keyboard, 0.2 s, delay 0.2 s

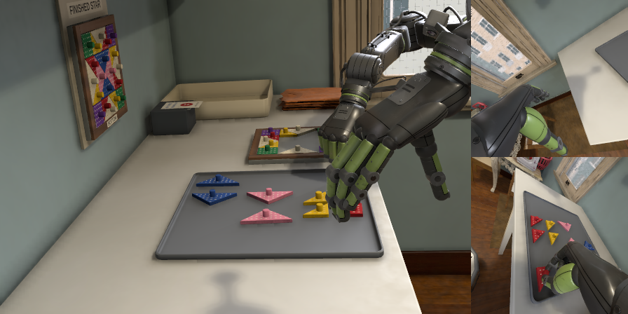R 206 435 1107, 0 100 0, -66 0 -75, 1, tips 15 35 124, 16 58 125, 6 44 72, -10 40 63, -21 39 57. L 149 252 551, 0 100 0, 99 0 11, 96, tips 15 12 123, 21 -106 124, 4 -106 125, -13 -107 122, -28 -104 102. Base. Camera 1223, -3 33 94, 100 8 0

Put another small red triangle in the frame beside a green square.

R> a1 r17 w10 x1 middle 0 0 -1 ring 0 0 -1 little 0 0 -1
